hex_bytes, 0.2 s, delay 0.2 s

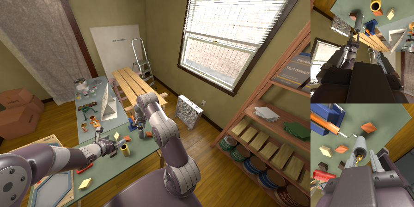R -120 761 538, 0 100 0, 97 1 -22, 43. L -236 570 305, 18 69 71, -97 -1 26, 94. Base. Camera 1810, 0 68 74, 100 0 0

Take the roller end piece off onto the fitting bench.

7F67FE801800800800898800800800800800800000800800800
